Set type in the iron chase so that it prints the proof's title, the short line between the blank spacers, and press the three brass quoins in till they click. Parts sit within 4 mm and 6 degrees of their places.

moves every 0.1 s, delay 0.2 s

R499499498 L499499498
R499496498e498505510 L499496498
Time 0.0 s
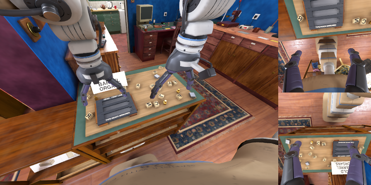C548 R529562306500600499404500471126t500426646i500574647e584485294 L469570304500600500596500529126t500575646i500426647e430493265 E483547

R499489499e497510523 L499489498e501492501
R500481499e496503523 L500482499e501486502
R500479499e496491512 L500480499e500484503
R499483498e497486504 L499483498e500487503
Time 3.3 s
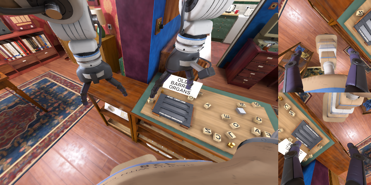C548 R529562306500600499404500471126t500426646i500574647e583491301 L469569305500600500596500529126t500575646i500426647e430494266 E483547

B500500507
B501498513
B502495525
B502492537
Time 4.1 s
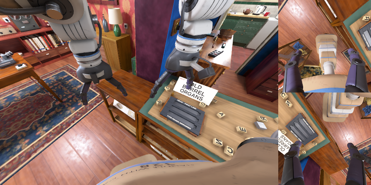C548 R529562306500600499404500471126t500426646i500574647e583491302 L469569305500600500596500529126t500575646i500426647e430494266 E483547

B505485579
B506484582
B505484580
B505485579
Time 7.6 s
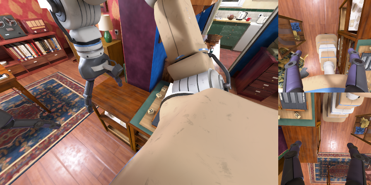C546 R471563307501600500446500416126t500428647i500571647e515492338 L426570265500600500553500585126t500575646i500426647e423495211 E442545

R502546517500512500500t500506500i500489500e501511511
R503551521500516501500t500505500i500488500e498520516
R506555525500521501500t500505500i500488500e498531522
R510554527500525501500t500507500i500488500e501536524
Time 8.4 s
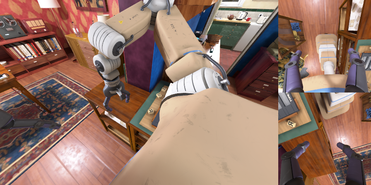C546 R475601323501600499415500447074t500450646i500541647e516509350 L427570265500600500553500585126t500575646i500426647e423494210 E442545

R527545532501533501500t500508500i500495500
R531535532501535501500t500512500i500497500e540535513
R535522533501536500500t500512500i500498500
R537510533501536500500t500507499i500487497
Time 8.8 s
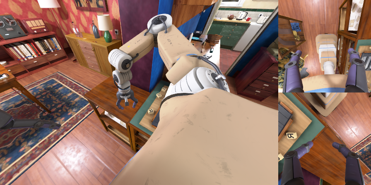C546 R484623336500600499401500489052t500460646i500529647e525526358 L427570265500600500553500585126t500575646i500426647e423494210 E442545

R541503534501538500500t500504500i500499500
R543500534501539500500
R548498534500539500500
R551498535500540500500
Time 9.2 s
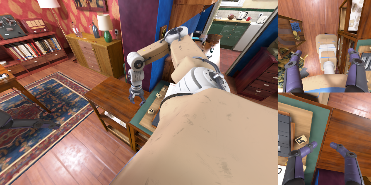C546 R499629350500600499409500541034t500471646i500522645e545535360 L426570265500600500553500585126t500575646i500426647e422494210 E442545

R555499535501540499500
R557499535501540499500
R557498534501539499500e534508481
R554498531501536499500e525499485
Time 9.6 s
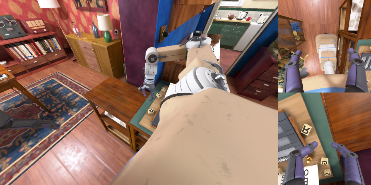C546 R523629367500600499452500588038t500473646i500527647e572544351 L426570265500600500553500585126t500575646i500426647e422494210 E442545

R548497527501531499500e517493490
R538498521501524499500e510494494
R525497514501516499500e505493497
R515498508501509499500
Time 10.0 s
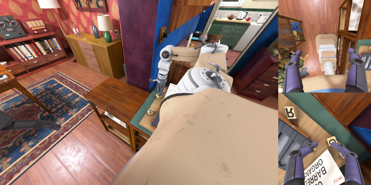C546 R542630378499600499494501600038t500473646i500527647e580545346 L426571265500600500553500585126t500575646i500426647e421495210 E442545

R507498503501504500500
hold
hold
hold
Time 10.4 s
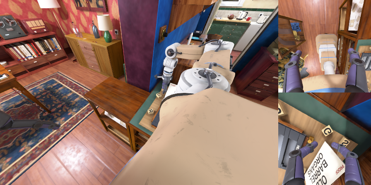C546 R549630383500600500511500599038t500473646i500527647e582542344 L426570265500600500553500585126t500575646i500426647e422495210 E442545

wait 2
R499497498
hold
R500497498
hold
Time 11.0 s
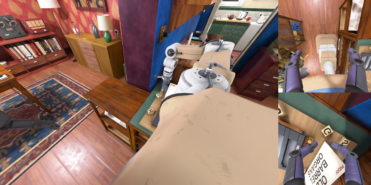C546 R549629382500600500511500599038t500473646i500527647e582542344 L426570265500600500553500585126t500575646i500426647e422495210 E442545

hold
R500501498
R501503500500501500500
R503503505500504500500
R505503511500508500500
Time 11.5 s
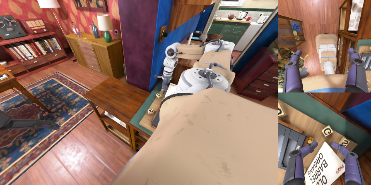C546 R549630382500600500511500599038t500473646i500527647e581542345 L426570265500600500553500585126t500575646i500426647e422495210 E442545

R509501519500514500500
R512499527500518500500
R514499533501521500500
R514502534501522499500
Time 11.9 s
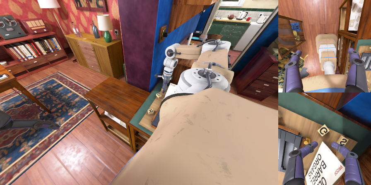C546 R552631389500600499525501597038t500473646i500527647e577542348 L426570265500600500553500585126t500575646i500426647e422495210 E442545

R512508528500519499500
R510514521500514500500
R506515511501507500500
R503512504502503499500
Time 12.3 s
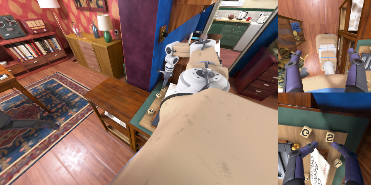C546 R557633401500600499549501587038t500473646i500527647e568543353 L426570265500600500553500585126t500575646i500426647e422495210 E442545

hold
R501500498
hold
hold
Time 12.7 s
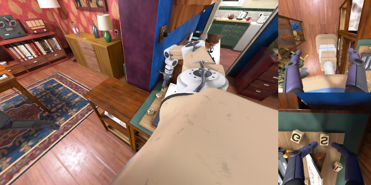C546 R558639404500600500555500583038t500473646i500527647e564545355 L426570265500600500553500585126t500575646i500426647e422494209 E442545

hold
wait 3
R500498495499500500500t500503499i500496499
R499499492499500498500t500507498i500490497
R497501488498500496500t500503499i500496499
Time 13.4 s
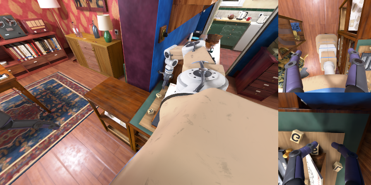C546 R558639404500600500555500583038t500473646i500527647e564545355 L426570265500600500553500585126t500575646i500426647e422495210 E442545

R496504484497501495500t500498501i500503501
R496509481496501495500
R497513482496500494500
R497512486497500495500
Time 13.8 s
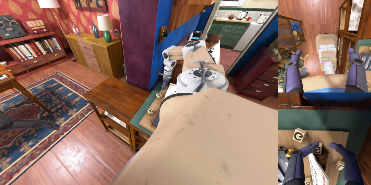C546 R557640400505600497556500583029t500476645i500522645e564545355 L426570265500600500553500585126t500575646i500426647e422495210 E442545

R498508490498500497500
hold
R500499497
hold
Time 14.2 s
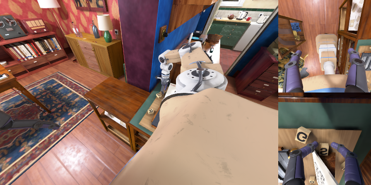C546 R557645395512599493556500583035t500474646i500525646e562547356 L426570265500600500553500585126t500575646i500426647e422495210 E442545

hold
R503500496
R506502495t500501500i500499500
R508502494
R507501494
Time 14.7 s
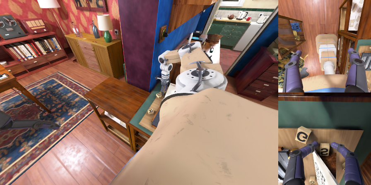C546 R557646394512599492556500583035t500474646i500525646e562547355 L426570265500600500553500585126t500575646i500426647e422494210 E442545

hold
hold
hold
Rt500505500i500496500
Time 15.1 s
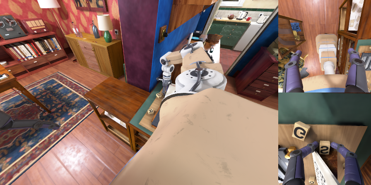C546 R559647393512599492556500583033t500475646i500525646e564547355 L426570265500600500553500585126t500575646i500426647e422495210 E442545

R501498498
Rt500505500i500496500
Rt500501500i500499500
Rt500504498i500493498
Rt500509496i500486495
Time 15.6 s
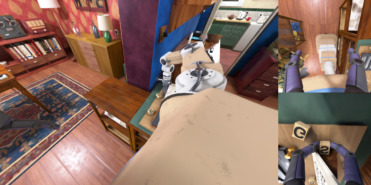C546 R559647393512599492556500583026t500479646i500522647e564547355 L426570265500600500553500585126t500575646i500426647e422495210 E442545

Rt500513495i500480493
hold
hold
hold
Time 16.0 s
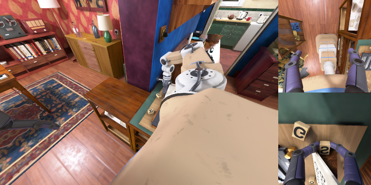C546 R559647393512599492556500583023t500480645i500520646e564547355 L426570265500600500553500585126t500575646i500426647e422495210 E442545

R499498499
R497498501
R493498504
R490498507
R490498510
R491498512
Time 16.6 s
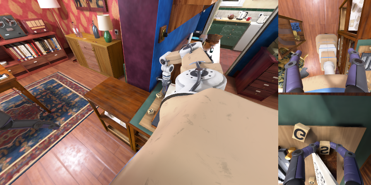C546 R558647394512599492556500583023t500480645i500520646e562548355 L426570265500600500553500585126t500575646i500426647e422495210 E442545

R493498511
R495498508
hold
hold
